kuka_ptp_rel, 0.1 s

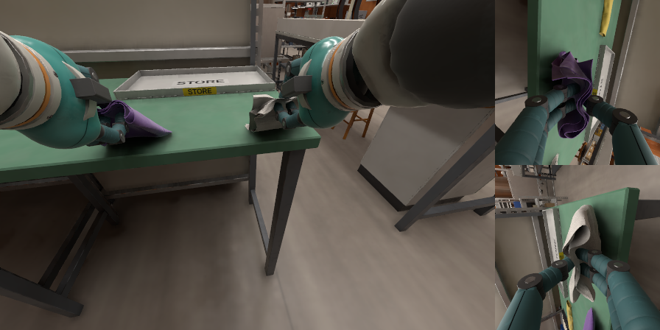R joints 95 51 -113 134 8 -89 -54, 473 -141 77, 88 0 -47, -47 0 -88, 0, tips 0 -10 147, 12 5 148, -12 7 148. L joints 111 39 -125 130 -155 88 145, 476 134 78, 86 11 -50, 50 6 86, 0, tips 0 10 147, 12 -5 148, -12 -6 147. Torso joints 484. Base. Head -12 40. Camera 191 -17 189, 75 -15 -64, -20 -98 0

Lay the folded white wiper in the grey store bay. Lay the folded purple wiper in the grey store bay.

R: PTP_REL {A1 1.60, A2 1.30, A3 1.05, A4 -0.06, A5 2.43, A6 1.82, A7 -1.16}
L: PTP_REL {A1 1.44, A2 1.46, A3 0.81, A4 -0.02, A5 1.45, A6 -1.57, A7 -1.59}
